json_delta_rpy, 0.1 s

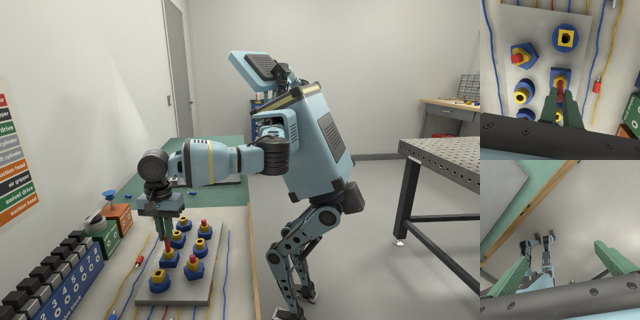R 307 -303 331, 0 0 -100, 0 -100 0, 110. L 152 769 105, 0 -1 -100, 94 35 -1, 11. Base. Camera -337 1185 528, 48 -81 -33, -87 -49 -4

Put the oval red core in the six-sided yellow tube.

{"left": {"position": {"x": 0.0, "y": 0.2, "z": -7.5}, "grip": 0.00}}
